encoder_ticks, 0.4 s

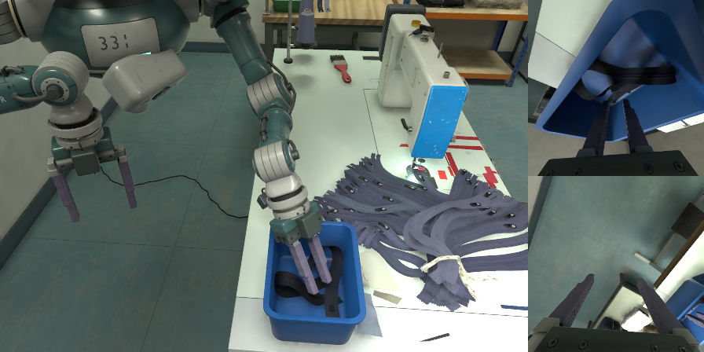R joints 76 30 -76 108 81 -100 76, 315 -92 953, 0 0 -100, 0 100 0, 80. L joints 35 18 -32 73 10 -74 47, 492 227 824, 48 19 -85, -36 93 0, 24. Torso joints 572. Camera 881 -23 1426, -73 28 -63, 36 93 0
2916,2388,1184,3275,2966,907,2908,80,2450,2254,1682,2880,2158,1204,2578,24,572

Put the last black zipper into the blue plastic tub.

2916,2388,1184,3275,2966,907,2908,80,2484,2279,1704,2983,2190,1085,2548,36,572
